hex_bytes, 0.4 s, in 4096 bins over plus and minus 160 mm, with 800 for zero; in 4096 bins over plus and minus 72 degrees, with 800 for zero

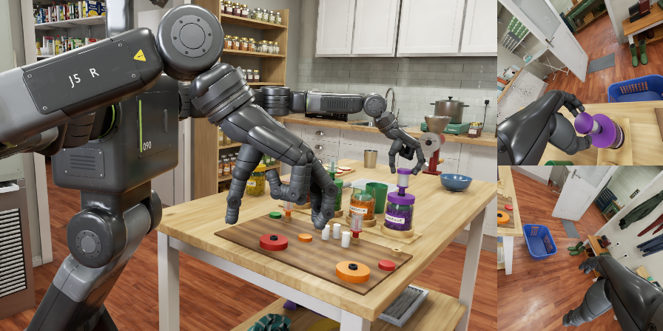R 38 165 472, 0 100 0, 100 0 1, 91, tips 15 -6 124, 24 100 125, 6 100 125, -10 41 66, -21 39 60. L 488 267 1220, 1 100 1, -99 1 13, 45, tips 14 -16 125, 25 -77 125, 5 -75 125, -10 -42 58, -22 -41 52. Base. Camera 480, 1 21 98, 100 -3 0

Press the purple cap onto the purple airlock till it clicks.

8008008008008008000D18008008008008008008008008008008008008008008008008007F380080080087980C7E98007F480880180280780D802800827801801829800800800
